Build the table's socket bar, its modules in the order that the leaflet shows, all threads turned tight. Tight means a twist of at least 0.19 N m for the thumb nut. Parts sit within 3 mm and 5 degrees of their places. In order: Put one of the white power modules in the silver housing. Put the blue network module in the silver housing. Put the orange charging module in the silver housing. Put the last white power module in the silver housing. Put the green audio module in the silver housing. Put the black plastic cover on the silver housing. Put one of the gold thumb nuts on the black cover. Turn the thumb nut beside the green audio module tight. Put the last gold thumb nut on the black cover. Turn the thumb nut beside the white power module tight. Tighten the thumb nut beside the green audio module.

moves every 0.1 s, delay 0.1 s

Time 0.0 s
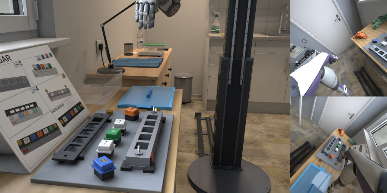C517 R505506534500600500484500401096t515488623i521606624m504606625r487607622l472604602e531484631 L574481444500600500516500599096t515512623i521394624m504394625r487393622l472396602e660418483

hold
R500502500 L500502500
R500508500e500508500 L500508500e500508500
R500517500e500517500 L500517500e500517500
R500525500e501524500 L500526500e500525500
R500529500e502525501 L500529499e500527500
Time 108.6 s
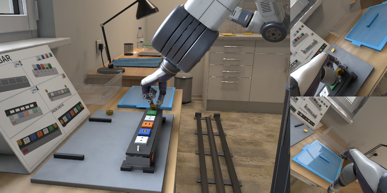C517 R533531560500600500401500514096t515488623i521606624m504606625r487607622l472604602e631508536 L507571476501600498587499451005t504468625i526440625m507456570r490459562l479460556e517508382

Lt497498500i504500500
Lt496501500i505497500
Lt497502500i503495500
Lt503505499i497493500
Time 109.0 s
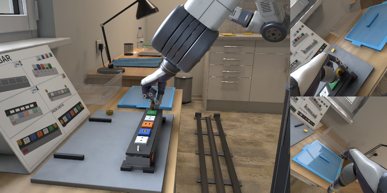C517 R533531560500600500401500514096t515488623i521606624m504606625r487607622l472604602e631508536 L507571476500600498587499451004t500467625i531441625m507456570r490459562l479460556e517508382

Lt510507499i490492500
Lt515507499i485493500
Lt513504500i488498500
Lt507496499i494505499
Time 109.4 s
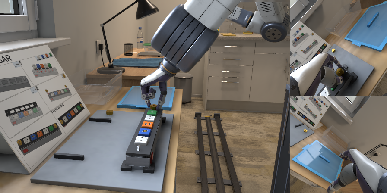C517 R533531560500600500401500514096t515488623i521606624m504606625r487607622l472604602e631508536 L507571476500600498587499451015t512474624i518431625m507456570r490459562l479460556e517508382

Lt503488498i500513498
Lt501483496i502516496
Lt498485497i503516496
Lt497485496
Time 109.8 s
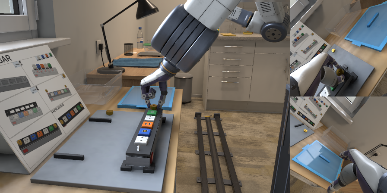C517 R533531560500600500401500514096t515488623i521606624m504606625r487607622l472604602e631508536 L507571476500600498587499451010t516471624i515435625m507456570r490459562l479460556e517508382

Lt496485496i503516495
Lt497484496i504516495
Lt497483496i504517495
Lt498482496i504517495
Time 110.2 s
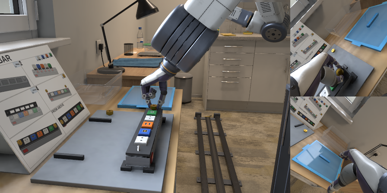C517 R533531560500600500401500514096t515488623i521606624m504606625r487607622l472604602e631508536 L507571476500600498587499451009t512470624i519436625m507456570r490459562l479460556e517508382

Lt499481497i502517495
Lt500481497i501517495
Lt502481497i499516495
Lt496497499i503501500
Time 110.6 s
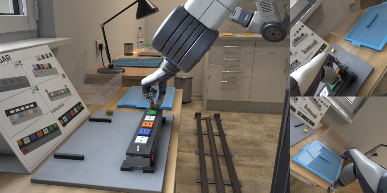C517 R533531560500600500401500514096t515488623i521606624m504606625r487607622l472604602e631508536 L508571476501600498587499451003t505467625i527442625m507456570r490459562l479460556e517508382

Lt495500499i504497500
Lt495501499i504496500
Lt500503500i500495500
Lt507507500i493493500
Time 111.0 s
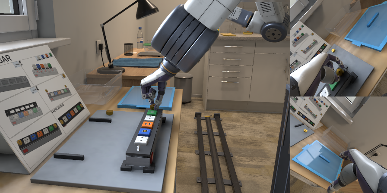C517 R533531560500600500401500514096t515488623i521606624m504606625r487607622l472604602e631508536 L507571476501600498587499451005t500467624i531439625m507456570r490459562l479460556e517508382

Lt513508500i486492500
Lt515506500i486495500
Lt510499499i492501500
Lt504491498i498510498
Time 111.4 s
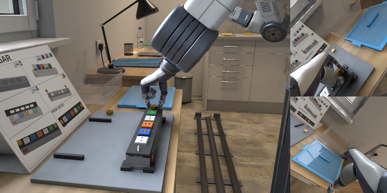C517 R533531560500600500401500514096t515488623i521606624m504606625r487607622l472604602e631508536 L507571476500600498587499451016t514475625i516431625m507456570r490459562l479460556e517508382

Lt501484497i501516497
Lt497485497i502517496
hold
Lt497485496
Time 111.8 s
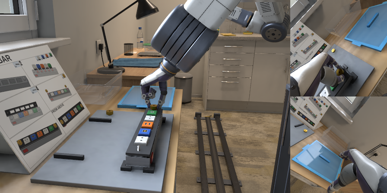C517 R533531560500600500401500514096t515488623i521606624m504606625r487607622l472604602e631508536 L507571476500600498587499451010t515471624i515435625m507456570r490459562l479460556e517508382

Lt497484496i504516495
Li505516495
Lt498482496i505517495
Lt499482496
